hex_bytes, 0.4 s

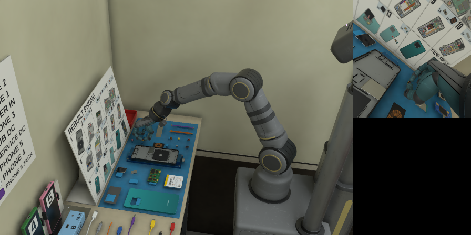R -111 903 1140, -1 99 -12, -97 1 22, 0, tips 15 28 90, 16 46 92, 5 37 58. Base. Camera 928, 2 57 82, 100 -3 0

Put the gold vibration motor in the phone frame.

ABF633809800800800FFD800800800800800800800800800800800800
